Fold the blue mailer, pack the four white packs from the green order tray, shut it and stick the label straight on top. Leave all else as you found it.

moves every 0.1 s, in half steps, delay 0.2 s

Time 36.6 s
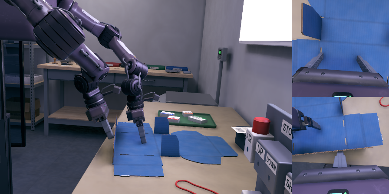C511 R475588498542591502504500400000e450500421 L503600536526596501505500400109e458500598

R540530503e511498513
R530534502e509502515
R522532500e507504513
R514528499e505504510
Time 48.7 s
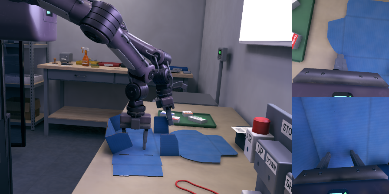C511 R494601507500600500600500503064e469491451 L532589555526596501507500400000e462492597

L456468497500500496500e489484539
L446472496500500496500
L438482497500500498500
L436492495500500498500
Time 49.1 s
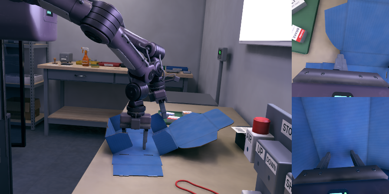C511 R494601507500600500600500503064e469491451 L524582555530595502507500400000e460489606

L438504495500500498500
L444512496500500498500
L450520496
L460522497500500500500e491506507
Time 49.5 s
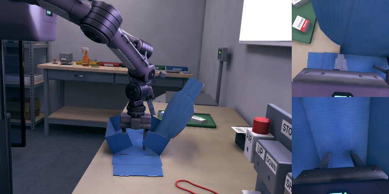C511 R494601507500600500600500503064e469491451 L511580554533594502507499400000e455489614

R496516498 L472524498
R490494493 L488522499500500500500
R481462489500496500500 L496520500
R477424488
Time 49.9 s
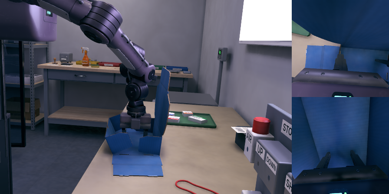C511 R494600507500600500600500503064e469491451 L503583553534594502507499400000e452491617

R471408482500496500500
R472410476500496500500e500452450
R475432456500492500500e494456445 L498510500
R479464428500482502500
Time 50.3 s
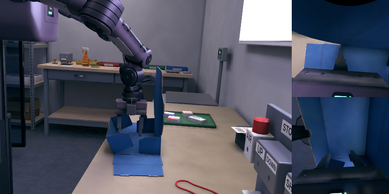C511 R489585504500600500600500506064e469484442 L504584553535594502507500400000e452491617

R489496433500480502500
R507516466
R523524494
R536520505
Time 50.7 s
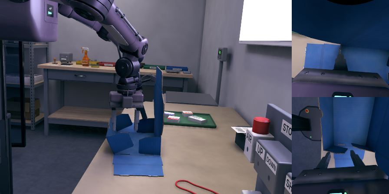C511 R486579491500600500599500517064e466477429 L504584553535594502507500400000e452491617

R540520505
R540528501
R528532500
R508530499
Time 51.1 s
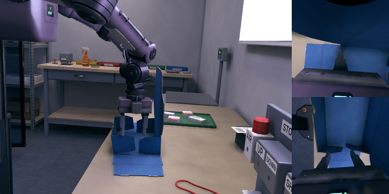C511 R495583492500600500599500517064e467479432 L504584553535594502507500400000e452491617

R500526498500500498500
hold
hold
L487492513499502508500
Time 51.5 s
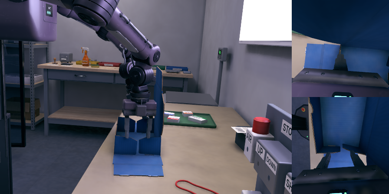C511 R497584492499600500598501518064e468480435 L504584553535593502507500400000e452491617

L474478526499504514500
L460496529499502518500
L446528524499500518500
L460538499499500516500
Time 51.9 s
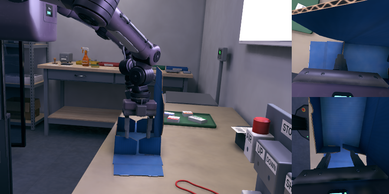C511 R497584492499600500598501518064e468480435 L500581557529596501505500400000e450490620

L482530473499500514500e520512467
L494518467
L500508478500500504500
L502508506
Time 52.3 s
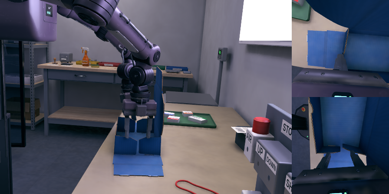C511 R497584492499600500598501518064e468480435 L492588557518598501506500400000e450492619

L503508536
L506504575500500502500
R498526496 L505498599500500504500
L504500607500500506500
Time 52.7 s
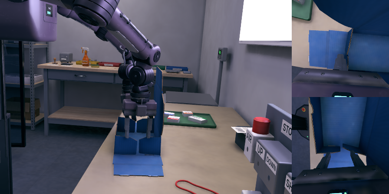C511 R497584492499600500598501518064e468480435 L492589561517599501505500400000e449492620

L504504605500500506500e465472542
L505514599499500508500e472478530
L503528590499500510500e481492517
L502546558499500510500e498510498
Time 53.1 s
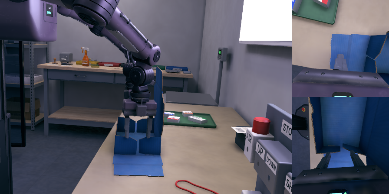C511 R497584492499600500598501518064e468480435 L493590585513599500505500400000e440486631

L502556526501500508500e513522481
L502544506502500506500
L500522496
L501508490
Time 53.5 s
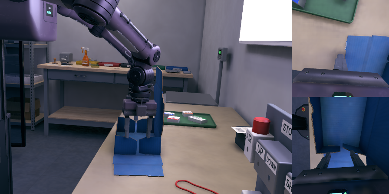C511 R497584492499600500598501518064e468480435 L494600596505600500505500400000e439487631

L501504482
L502504470
L501504462
L500500470
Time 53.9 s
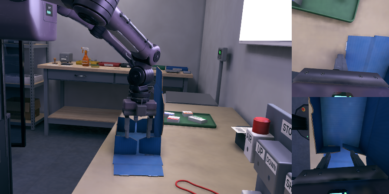C511 R497584492499600500598501518064e468480435 L494601595505600501505501400000e441489630

L500496476
L500484476
L502472476
L502464472
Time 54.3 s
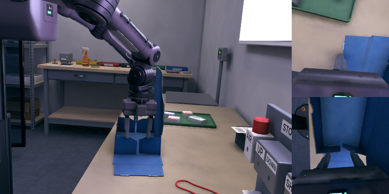C511 R497584492499600500598501518064e468480435 L494601594505600502506502400000e441489629

L502460468
L503460462
L503466462
L501488488
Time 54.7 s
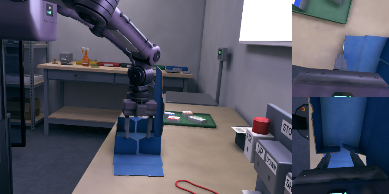C511 R497584492499600500598501518064e468480435 L494593592505600502506502400000e441487630

L499516520e489496511
L500548530e492508503
L501564520e501522490
L498548498e505520486
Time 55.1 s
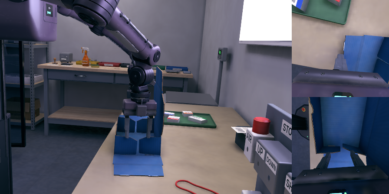C511 R497584492499600501598501518064e468480435 L494593593505600501505501400000e440485631

L501520480e507510488
L501504482
hold
hold
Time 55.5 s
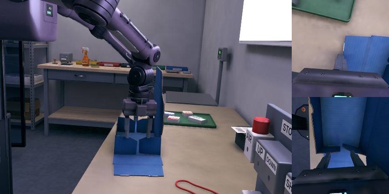C511 R497584492499600500598501518064e468480435 L494601594505600501506501400000e441489629

L499492484
L499482482
L500472478
L500468474496500500500
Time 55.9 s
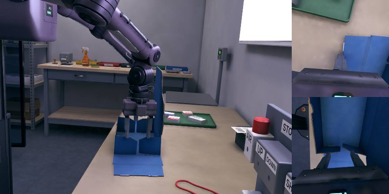C511 R497584492499600500598501518064e468480435 L494600594505600501506501400000e441489629

L500466468
L501466462496500500540
L499472454486500495540
L500480444475502490540
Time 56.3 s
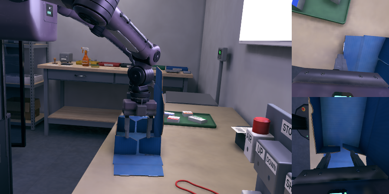C511 R497584492499600500598501518064e468480435 L494593591505600501506501400000e441487630

L501490440469504488540
L502494442469504488540
L506478446469504486540
L508466446467506484528
